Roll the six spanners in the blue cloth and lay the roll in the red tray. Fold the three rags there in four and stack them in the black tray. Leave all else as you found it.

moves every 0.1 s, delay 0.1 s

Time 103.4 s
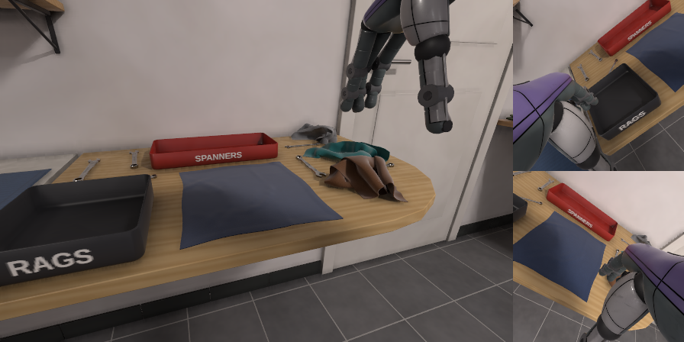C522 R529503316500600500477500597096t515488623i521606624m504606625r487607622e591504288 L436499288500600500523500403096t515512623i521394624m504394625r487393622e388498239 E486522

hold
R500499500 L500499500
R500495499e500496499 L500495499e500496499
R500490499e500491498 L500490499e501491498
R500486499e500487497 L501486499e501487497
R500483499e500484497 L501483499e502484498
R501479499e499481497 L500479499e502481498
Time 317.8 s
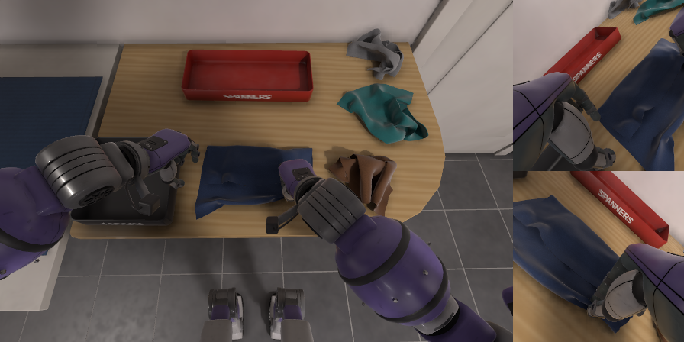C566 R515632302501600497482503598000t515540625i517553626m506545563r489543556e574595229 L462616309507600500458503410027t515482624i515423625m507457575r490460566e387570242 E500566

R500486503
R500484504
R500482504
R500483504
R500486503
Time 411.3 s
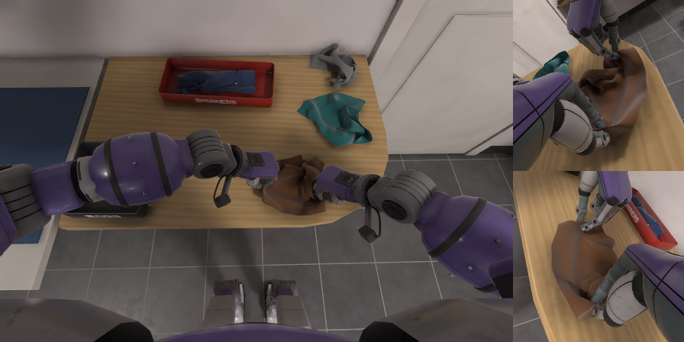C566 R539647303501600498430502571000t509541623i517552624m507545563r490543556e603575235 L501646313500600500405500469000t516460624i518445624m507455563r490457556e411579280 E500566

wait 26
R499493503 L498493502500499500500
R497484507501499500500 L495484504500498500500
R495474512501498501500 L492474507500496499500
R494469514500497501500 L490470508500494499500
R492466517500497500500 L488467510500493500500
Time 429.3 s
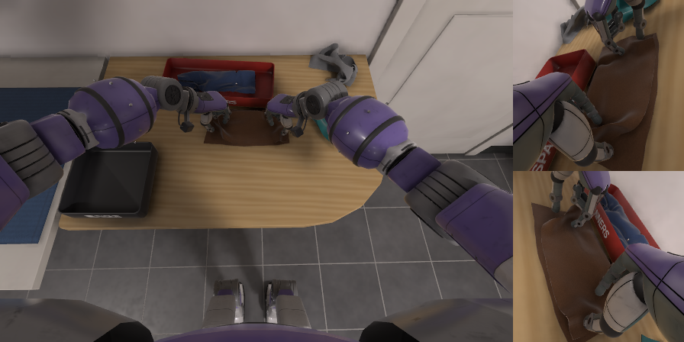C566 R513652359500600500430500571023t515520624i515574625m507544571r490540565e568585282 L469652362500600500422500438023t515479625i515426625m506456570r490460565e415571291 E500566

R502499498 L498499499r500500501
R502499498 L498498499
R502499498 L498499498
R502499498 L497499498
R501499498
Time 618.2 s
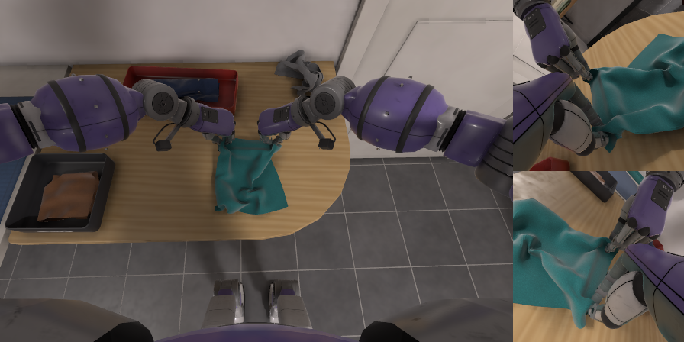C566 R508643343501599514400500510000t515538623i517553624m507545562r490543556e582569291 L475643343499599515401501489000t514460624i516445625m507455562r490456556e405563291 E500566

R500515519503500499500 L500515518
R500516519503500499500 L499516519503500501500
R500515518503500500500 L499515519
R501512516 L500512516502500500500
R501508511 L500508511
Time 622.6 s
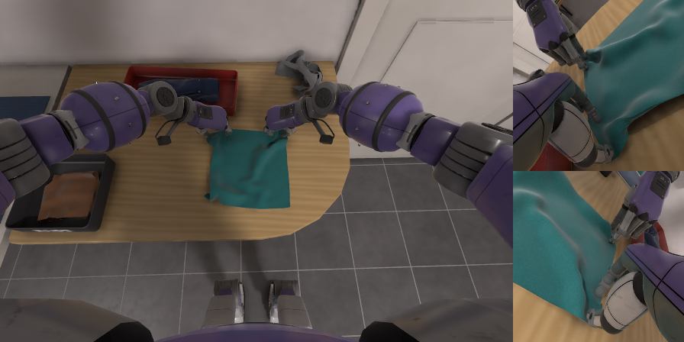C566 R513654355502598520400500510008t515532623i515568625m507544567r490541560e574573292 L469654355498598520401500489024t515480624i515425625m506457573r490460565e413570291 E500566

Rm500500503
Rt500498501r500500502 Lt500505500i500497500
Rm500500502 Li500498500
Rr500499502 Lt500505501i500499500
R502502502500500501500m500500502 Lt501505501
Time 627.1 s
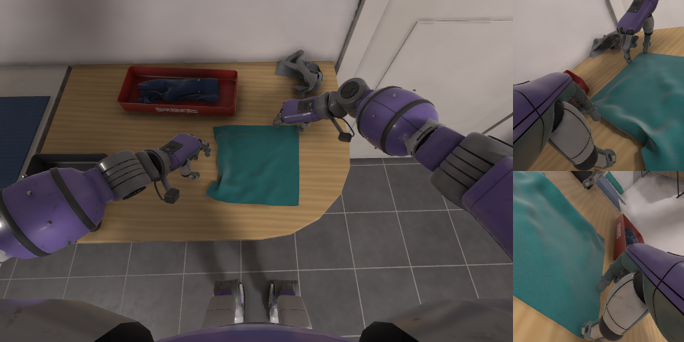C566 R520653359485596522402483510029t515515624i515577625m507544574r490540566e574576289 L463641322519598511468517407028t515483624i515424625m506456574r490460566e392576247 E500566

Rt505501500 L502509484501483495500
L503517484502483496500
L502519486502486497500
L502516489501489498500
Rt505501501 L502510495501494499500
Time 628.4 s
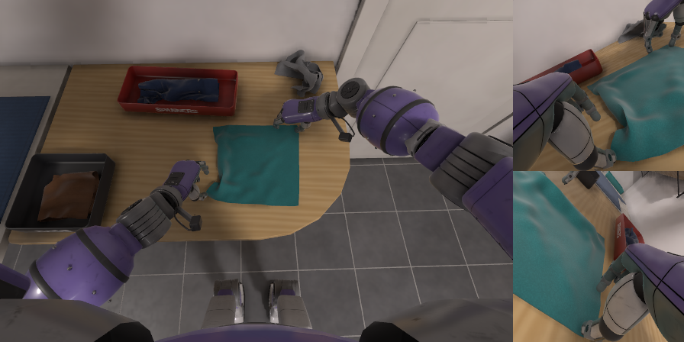C566 R520653359485596522402483510028t515517624i515577625m507544574r490540566e574576289 L464648315522596519494521402028t515483624i515424625m506456574r490460566e405586227 E500566

hold
hold
L503502505500494500500
L507504508500490500500e523513496
L508508507500492500500e521512498
Rt505503500 L506510505500496500500
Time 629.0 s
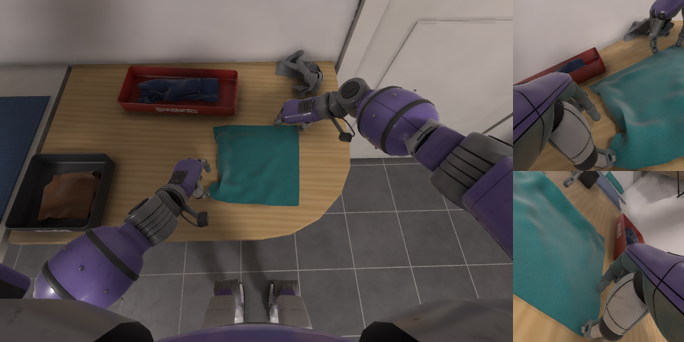C566 R520653359485596522402483509028t515517624i515577625m507544574r490540566e574576289 L466650318520596521504521402028t515483624i515424625m506456574r490460566e411590226 E500566

L503508502
hold
hold
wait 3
L499501500
hold
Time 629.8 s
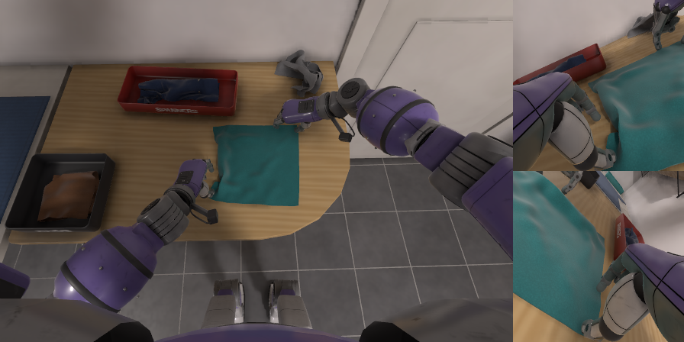C566 R520653359485596522402483510027t515518624i515577625m507544574r490540566e574576289 L467652318520596521505521402028t515483624i515424625m506456574r490460566e413591226 E500566

L499500500
Rt505502501
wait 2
L500501500
L500502501
Rt504502500 L500502501
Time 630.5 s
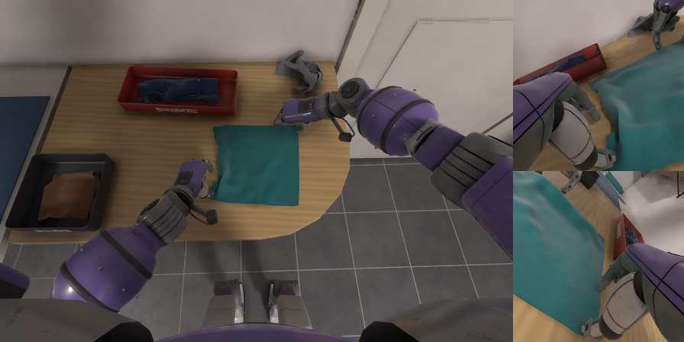C566 R520653359485596522402483510027t515517625i515577625m507544574r490540566e574576289 L467652318520596521505521402028t515483624i515424625m506456574r490460566e413591226 E500566

L500502501
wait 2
L500501500
L499501497
L497501495t500500501
Rt504502500 L496501493
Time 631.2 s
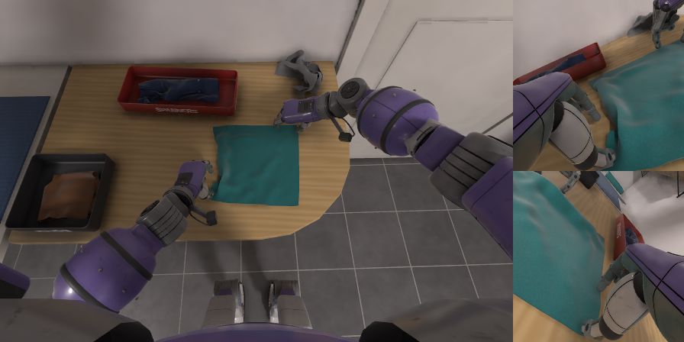C566 R520653359485596522402483510027t515518625i515577625m507544574r490540566e574576289 L466653316520596521505521402027t516482624i515424625m506456574r490460566e413591225 E500566

L496502493t499501501
L496502493
L496501493t498504500
L496502492
L497502493t498505500
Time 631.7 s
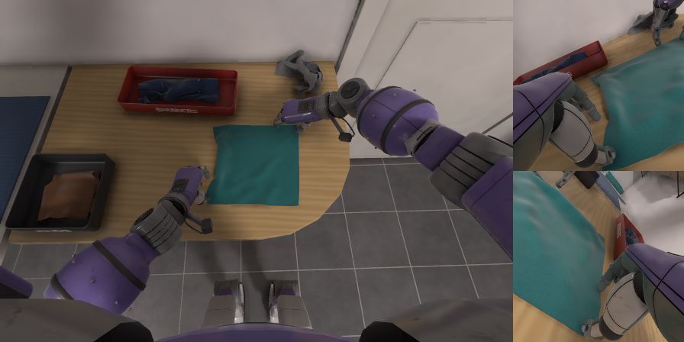C566 R520653359485596522402483510027t515517624i515577625m507544574r490540566e574576289 L464653313520596521505521402026t516480625i515424625m506456574r490460566e412589221 E500566

Lt498505500
Rt504501500
Lt498505500
Lt498505500
R498504498t502501500 L499501500t499502500
R498499498t501505500i500495500m500500499r500500499 L499496499i500501500
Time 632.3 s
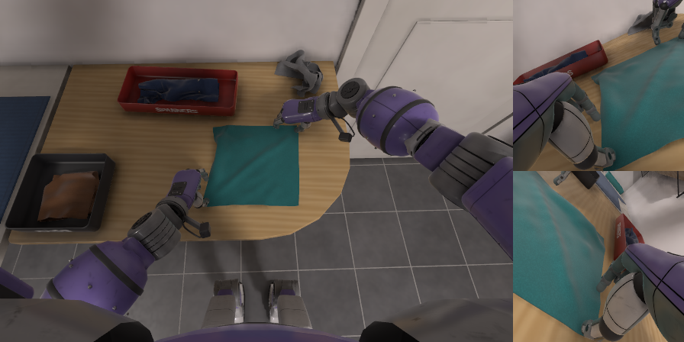C566 R520653359485596522402483510027t515517624i515577625m507544574r490540566e574576289 L464653311520596521505521402027t515482624i515424625m506456574r490460566e411589220 E500566

R498493498t501511499i501489499m500500497r500500497 L500491500
R498487499498505501500t501517497i501483497 L501488502500500500500
R499484498496511500500t499496500i499504500m499500501r500500501 L501489503499501500500t500499500
R500486495495515500500i499510501 L503490506498501501500
R499488493494517500500m500500502 L505492508497501501500
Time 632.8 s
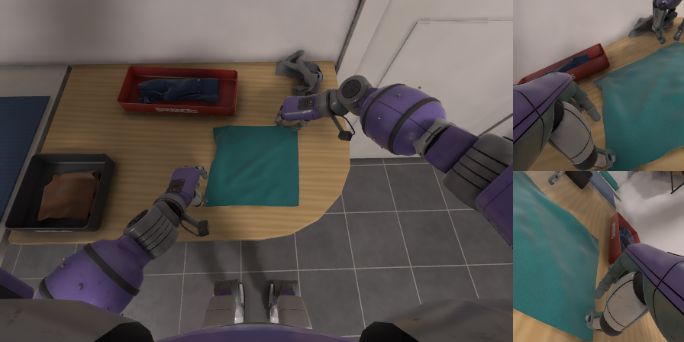C566 R520648358487597520403483520015t515526623i515569625m506543573r490540565e581574287 L464648312520596520504520402027t515483624i515424625m506456574r490460566e409588222 E500566

R498491491494517499500r500500501 L506495510497501501500
R498493490494517499500 L505496511497500500500
R499496488493517500500 L505497511497500500500
R499498488494517501500e510496495 L505498510496501501500
R499500488494518502500 L506499510496501501500
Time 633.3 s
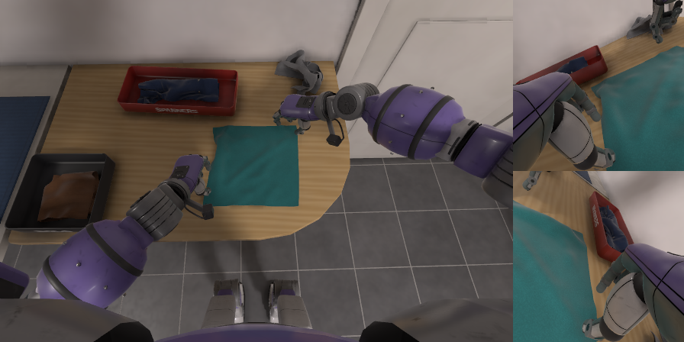C566 R519644352493599511416488553026t515518624i515575625m506543574r490540566e589570284 L467645318519597514503514401027t515482624i515424625m506456574r490460566e410590230 E500566

R500500488495518502500 L505499510496501500500
R500501487495518502500 L506499510496501500500
R501501487495517502500 L506499511497501500500
R501502487495517502500 L506499512497500501500
R501501487495517502500 L505499511496500501500
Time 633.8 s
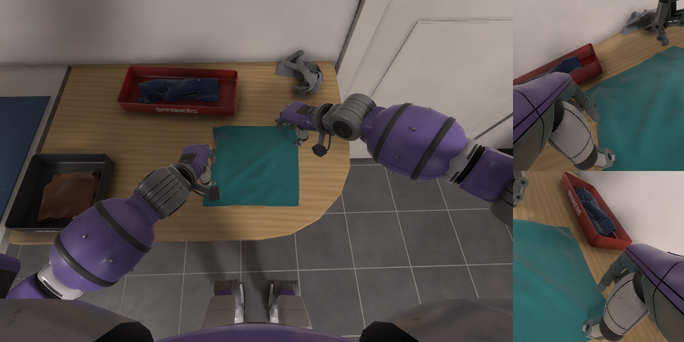C566 R519644346492600505435491575026t515518624i515575625m506543574r490540566e590576275 L470645323518598508501508400027t515482624i515424625m506456574r490460566e412592238 E500566

R500502486495518502500 L505499510496501500500
R500502486495518502500 L505499510496501500500
R500502487496517502500 L504500510497501500500e502500516
R501502489496517503500 L504501509498500500500e502500514
R500505489497518503500 L503504509498500500500e504501511
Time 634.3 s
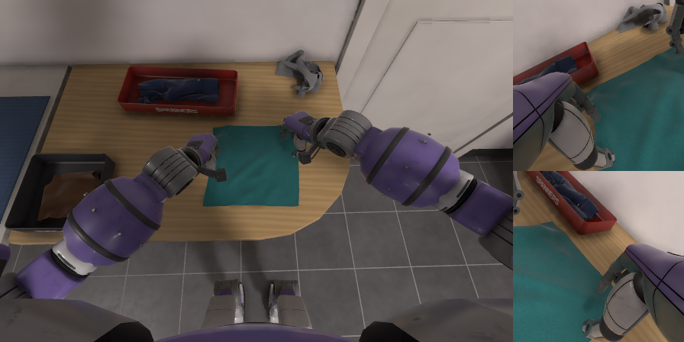C566 R520644339489599500462496592026t515518624i515575625m506543574r490540566e588583265 L472644328518598502500502400027t515482624i515424625m506456574r490460566e413592247 E500566

R500508489498518503500 L503506508499500500500
R500511490498517503500 L501508508
R500513490498517503500 L502511507
R500511493499514502500 L502510505
R500508495499510501500 L501507504
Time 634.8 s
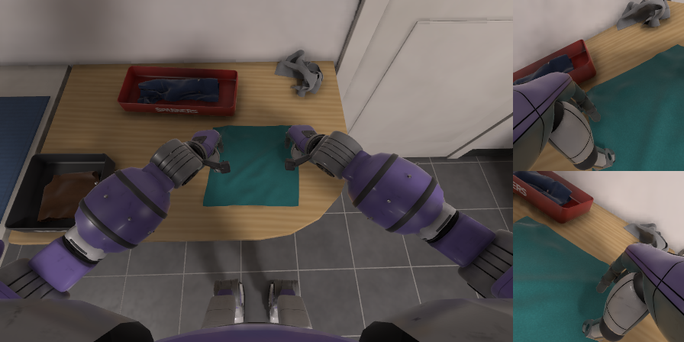C566 R520649333482598500495499600026t515518624i515575625m506543574r490540566e581591255 L474649332518598501501500400027t515482624i515424625m506456574r490460566e417594249 E500566

R500505497 L500504502
R500502499500501500500
hold
L500500500
L500501500
R500503500 L500504500
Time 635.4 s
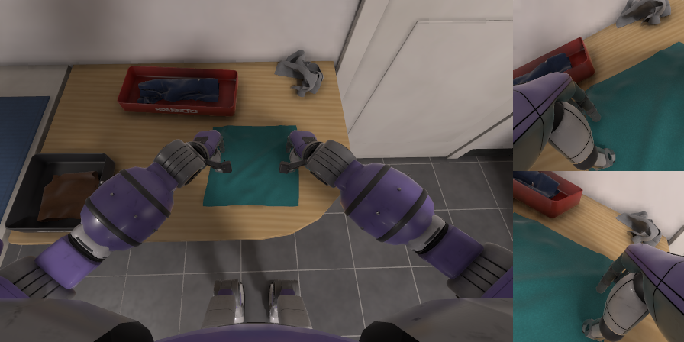C566 R520651333482598501499499600026t515518624i515575625m506543574r490540566e580592253 L474650333518598501501501400027t515482624i515424625m506456574r490460566e417594250 E500566

R500506500499500500500 L499507500
R500507500499500499500 L499508499
R500506501 L499508499
L500505500
L500502500
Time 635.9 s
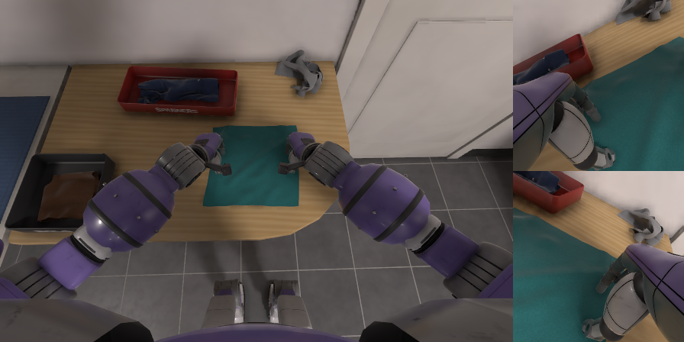C566 R520653333483599500499500600026t515518624i515575625m506543574r490540566e579592254 L473653332518598501501501400027t515482624i515424625m506456574r490460566e418594249 E500566

hold
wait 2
R501501500 L500501500
R501503500 L500502500
R500504500 L500504500
R499504500 L500504500
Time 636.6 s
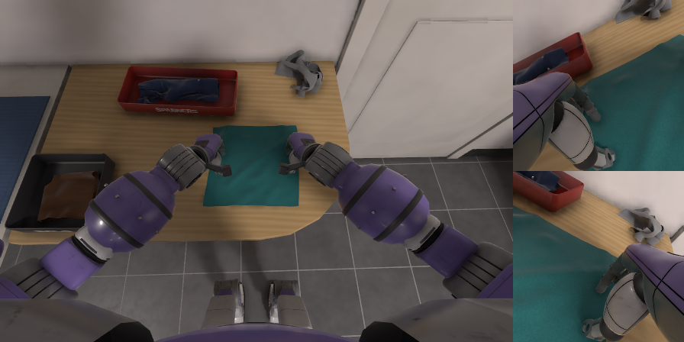C566 R520654333483599500499500600026t515518624i515575625m506543574r490540566e579592254 L473654333518598501501501400027t515482624i515424625m506456574r490460566e418594249 E500566

R500505500 L500505500
R500506500
hold
R500506499 Lt501495500i500505500r500500499
Rt501501501i500501501 Lt501489499i501510499m500500497r500500497
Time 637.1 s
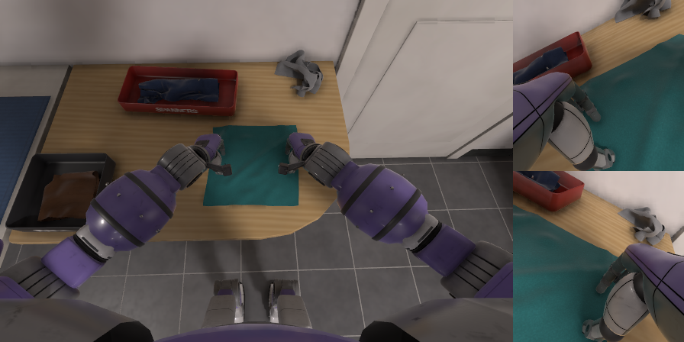C566 R520654333483598500499500600026t514518624i515575625m506543574r490540566e578592254 L473654333518598500500500400026t515482624i515427625m506456574r490460566e418594250 E500566

Lt502484497i502514497
Lt501489498i501508498m500500497r500500497
Lt500496500i500502500m500500497r500500497
R500505499i500502500 L499502501500500501500t499502501i499497501m500500497r500500497
L499503500499500501500i499497501m500500497r500499498
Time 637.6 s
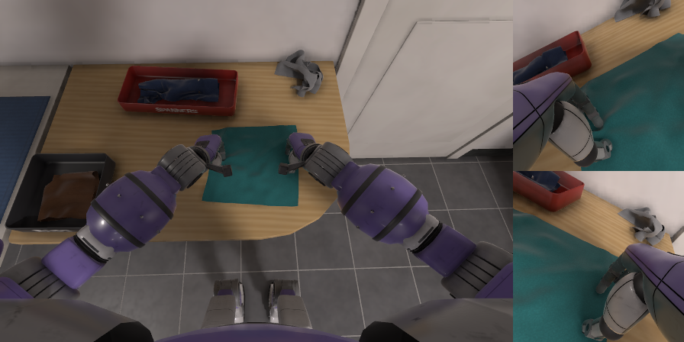C566 R520654333483598500499500600025t515518625i515575626m506543574r490540566e579592254 L473655333517598500500500400010t517471623i516436624m506456569r490460561e418594250 E500566

R500504499 Lt499503501
R500503499 Li499497501m500500501r500499501
Rt502500500 Lm500500502r500500502
R500503500 Lm500500503r500500502
Lr500500502
Lt498503501m500500502
Rt501501500i500501500 L499504500499500500500i499497501m500500502r500500502
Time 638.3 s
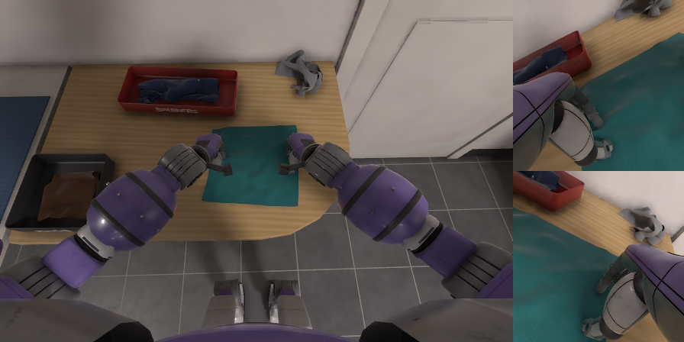C566 R520654333483598500499500600026t515519625i515575625m506543574r490540566e579592254 L473654333517599500500500400011t516471623i516435624m506456570r490459563e418594250 E500566

Rt500506500i500494500 Lt499495499i500506499r500500501
R500504500t500512500i500488500 Lt501482495i503517495m500500499r500500499
Rt500512500i500488500 Lt502470489i505528488m500500497r500500497
Rt499512500i500491500 Lt502473489i504524489m500500497
Rt500515496i502485496m500500499r500500499 L500503500i504521490m500500497r500500497
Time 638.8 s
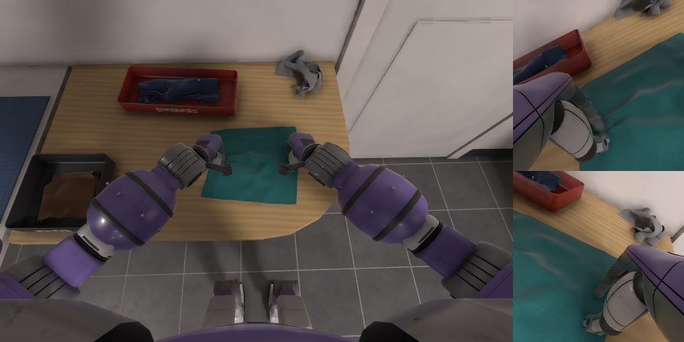C566 R520654333482598500499500600011t516528625i515564626m506543574r490540566e579592254 L473655333517598499500499400000t515460621i517446622m507456569r490459561e419594250 E500566

Rt502528490i505473489m500500497r500500497 Lt503478490i504521490m500500497r500500497
Rt503534484i506468484 L500504500t504477490i505523489m500500497
Rt503526487i505476487m500500497r500500497 Lt504477489m500500497r500499497
Rm500500497r500500497 Lt504475488i505525487
R500503500t504521490i504481490m500500497 Lt504476489i505524488m500499498
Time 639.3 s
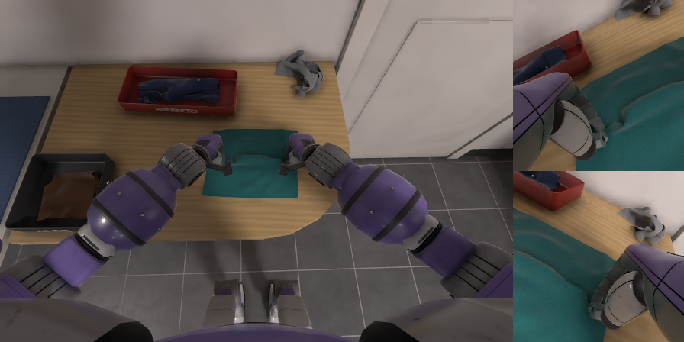C566 R520655333483599500499500600000t515543621i518549621m507544570r490540562e578592254 L473655333517598500500500400000t515460621i517446623m507456565r490458557e419594250 E500566

R500503500t503514494i502487494m500500497r500500497 Lt503478490i504522489r500499499
R500504500t503512495i502489495m500500497 L500504499t503479491i504520490
R500504500499500500500t502508498i500493498m500500497r500501497 Lt502482493i503517492
Rt502504499i499497499m500500497 L500504499t502485495i502515494
Rt502502500i500499500r500501498 Lt502488496i502513495
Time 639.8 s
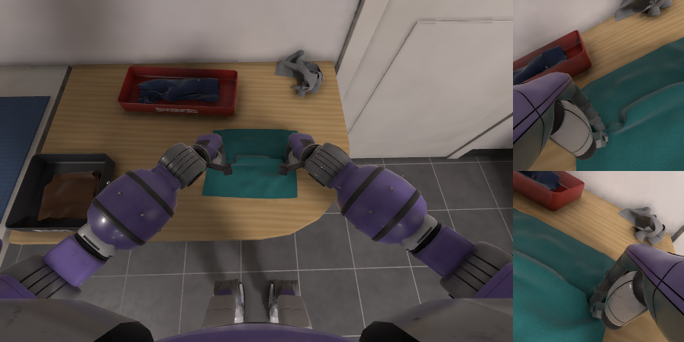C566 R520655334482598500499500600000t514541622i517550623m507544565r490541558e578592254 L474655333517598500500500400000t515460622i517446623m507455563r490457556e419594251 E500566

Rt502501501i500501501m500501498r500501499 Lt502490497i502511496
Rt501499501i499502501m500501500r500501500 L499504500t501493498i501508498
R501504500t501498501i499503501m500500502r500500502 Lt501495499i501505499
Rm500499504r500500503 L500504500t501497499i501503499
R501504501t501497501m500499504r500499504 L500504500t500498500i500502500r500500501
Ri499503502m500500504 Lt500499500i499500500m500500502r500501502
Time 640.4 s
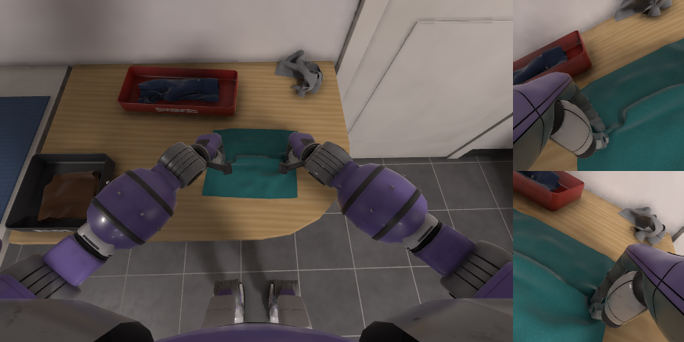C566 R520655334482598500499500600000t514540623i517552623m507543567r490541560e578592254 L473654333517598500500499400000t515461623i517446624m507455563r490457556e419594251 E500566

Rm500500503r500499503 L500504501t500500501i499499500m500501503r500501503
R500504500t501497501i499504502m500500503 Lm500501504r500501503
R500504501t501498501r500500502 Lt501501501i500499501m500501504r500501503
Ri499504501 L500504500m500500504r500501503
Rm500500501r500500501 L500504501t500501500r500501503
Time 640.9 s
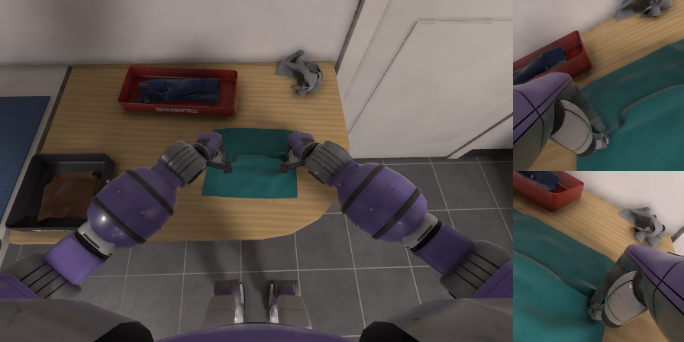C566 R520654334482598500499500600000t514538624i517551624m507543571r490541563e578592255 L473654334517598499500499400000t515462624i516445625m507457568r490459560e419594251 E500566

Lm500500502
Rr500500501 Lm500500502r500500502
hold
Rm500500501
Lr500500501
R501503501t501503499i500499500 L500503500t500495499i500503499
Rt502509497i501494498m500500498r500500498 Lt501489497i501509497m500500498r500500498
R500502500t502515495i502488495m500500497r500500497 L500502500t502484495i503514494m500500497r500500497
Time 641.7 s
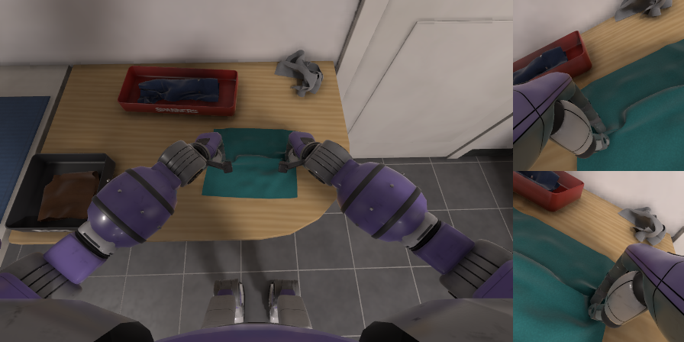C566 R520654334482598500499500600000t515539623i517551624m507543573r490541564e578592255 L474654334517598499500499400000t515462623i516446625m507456572r490459564e419594251 E500566

R500502500m500500497 Lm500500497
Rt502513495m500500497r500500497 Li502514494m500500497r500500497
Ri502489495m500500497 Lm500500497
Rm500500497r500501497 Lt501485494m500500497r500499497
Rm500500497r500501497 Lm500500497r500499497
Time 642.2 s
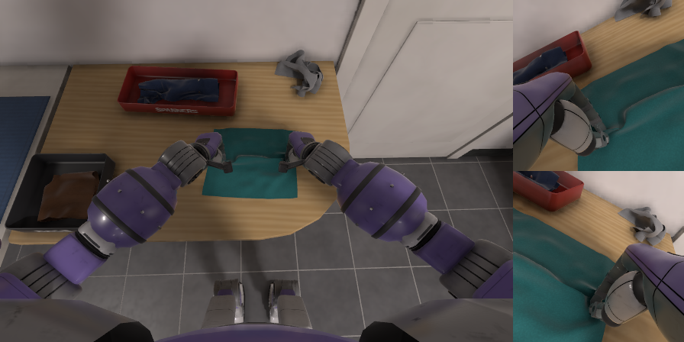C566 R520654334483598500499500600000t514541623i517550624m507544568r490541560e578592255 L474654334517598499500499400000t515460624i516446625m507456566r490459559e419594251 E500566

Rm500500497
Rm500500497r500501498 Lm500499498r500499498
Rm500501498
R500500500r500501499 Lr500499499
R500498500t502508497i501494497m500500501r500500501
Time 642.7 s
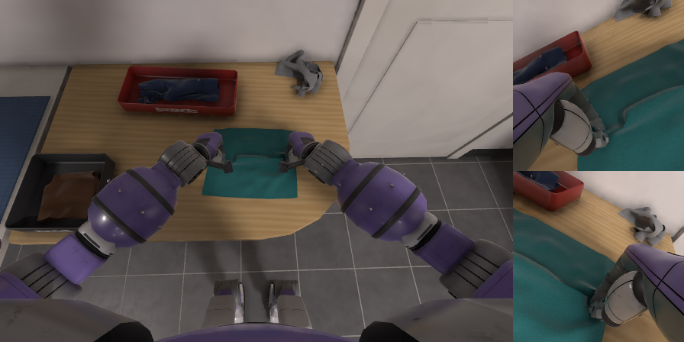C566 R520654334483598500499500600000t514541623i517550624m507544563r490543556e578592255 L474654334517598499500499400000t515460623i516446625m507455563r490457556e419594251 E500566

R500496500t501494500i499509501m500500502r500498505
R500492500t501480501i498522502m500499506r500500507
R500490500t501477502i498524502r500499506
R500491500r500499505
R500494500t500493500m499500502
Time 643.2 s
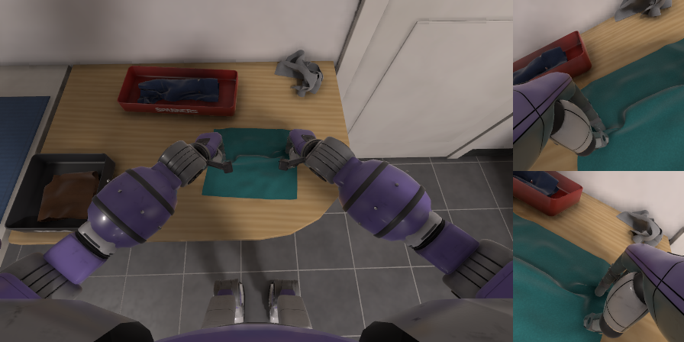C566 R520650334483598500499500600026t515518625i515575626m507543569r490541565e579592255 L474654334517598499500499400000t515460624i516446625m507455563r490457556e419594251 E500566

R500496500m499500505
hold
Rm500500502
Rm500500501
hold
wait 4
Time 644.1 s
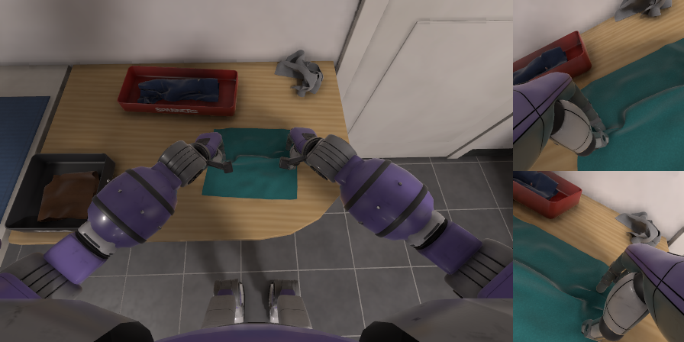C566 R520649334483598500499500600027t515517624i515576626m506543574r490540566e580591255 L474654334517598499500499400000t515460623i516446625m507455563r490457556e419594251 E500566

R500504500
R501508500
R501510500
R501510500
hold
hold
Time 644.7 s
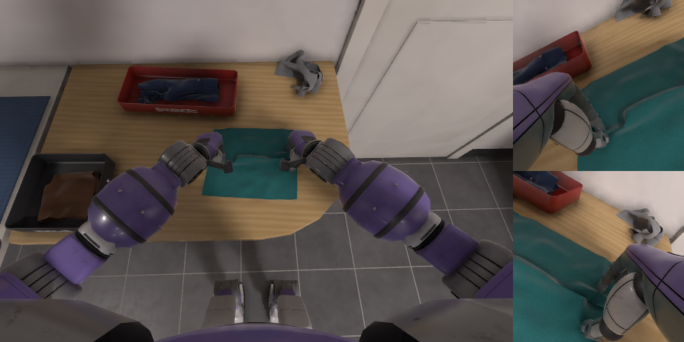C566 R520654334483599499499500600027t515517624i515576626m506543574r490540566e579592254 L474654334517598499500499400000t515460623i516446625m507455563r490457556e419594251 E500566

hold
R500501500
R500503500
R500504500
R500505500
R500505499
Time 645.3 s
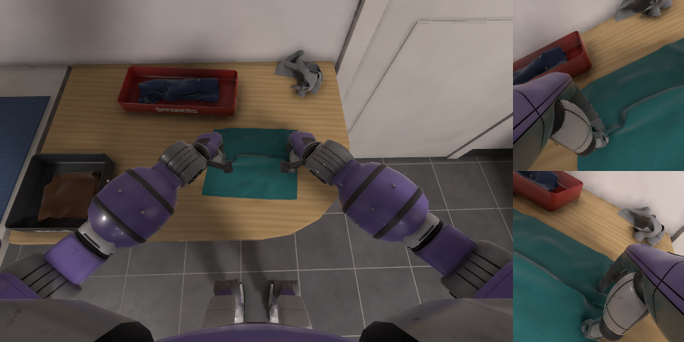C566 R520654334483598500499500600027t515517624i515576625m506543574r490540566e578592254 L474654334517598499500499400000t515460623i516446625m507455563r490457556e419594251 E500566

R500505499i500501500
hold
hold
Rt500506500i500495500
Rt500511500i500489500 L499502500
R500504500t500512500i500488500
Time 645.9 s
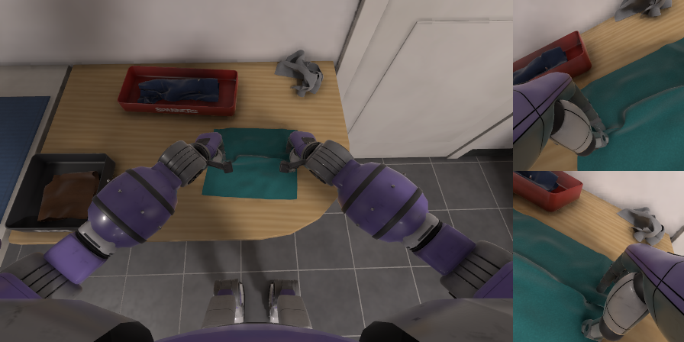C566 R520654334482598500499500600021t515521624i515573625m506543574r490540566e578592254 L474654334517598499500499400000t515460623i516446625m507455563r490457556e419594251 E500566

R500504499t500511500i501487500
Rt500505499i501493499
Rt501518494i503480493m500500498r500500498
Rt503530488i505471487m500500497r500500497
Rt503529487i505473487m500500497r500500497
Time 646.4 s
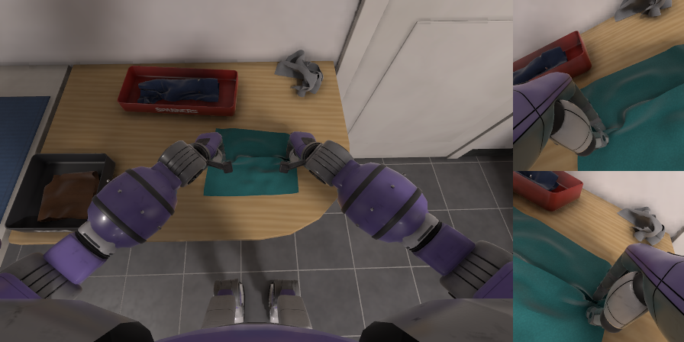C566 R520655334483598500499500600000t516538622i517554622m506543572r490540564e578592254 L474654334517598499500499400000t515460623i516446625m507455563r490457556e419594251 E500566

R500502500m500500497r500500497
R500503500t503526487i505476487m500500497r500500497
Rt503527487i505475487m500500497r500500497
R500504500t503525488i505476488m500500497r500501497
Rt502523490i504478490m500500497r500501497
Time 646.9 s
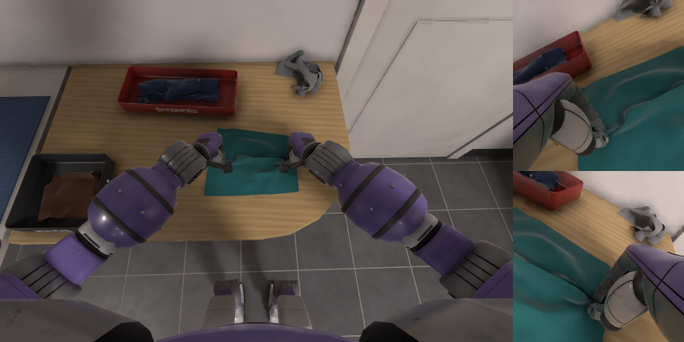C566 R520655334482598500499500600000t516538622i517554623m506543567r490541559e578592254 L474654334517598499500499400000t515460623i516446625m507455563r490457556e419594251 E500566

R500504500t502520492i504482492m500500497r500501497
Rt501516495i503486495m500500497r500501498
R500504501t501512497i502490497
R500504501t500508498i501494498m500501498r500501499
R500504501t499506499i499496499
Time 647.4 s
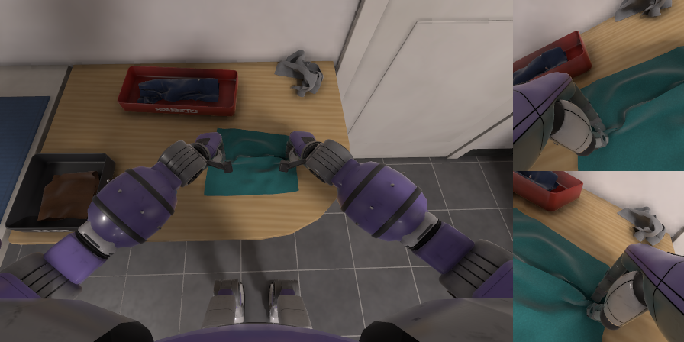C566 R520655335482598500499500600000t517537624i517553624m506544564r490543556e578592255 L474654334517598499500499400000t515460623i516446625m507455563r490457556e419594251 E500566

R500504501t499505499i500498499
R500503501t499503499i500499500m500500501r500500502
R500504501t499503499i500500501m500500503r500499503
Rt499502500i500501501m500499504r500499504
R501503501t499501500m500499504r500499503
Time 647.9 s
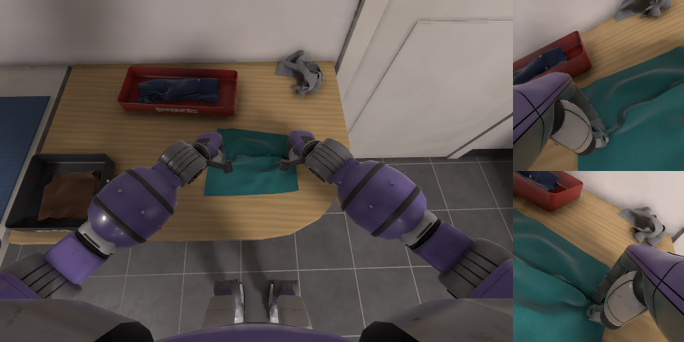C566 R520654335482598500499500600000t516536624i517554625m506544567r490542559e578592255 L474654334517598499500499400000t515460623i516446625m507455563r490457556e419594251 E500566

R501504501t499502500m500500504r500499503
Rm500500503r500499503
R500504501t499502500i499501500m500500503
Rr500500502
hold
